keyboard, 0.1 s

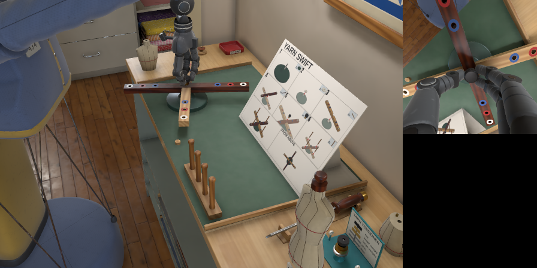R -70 749 1341, 0 100 0, 39 0 92, 20, tips 0 -21 177, 15 21 178, -15 22 178. Camera 862, -1 60 80, 100 2 0

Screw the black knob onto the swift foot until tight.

> e8 x15 thumb 0 -5 1 index 0 2 0 middle 0 3 1
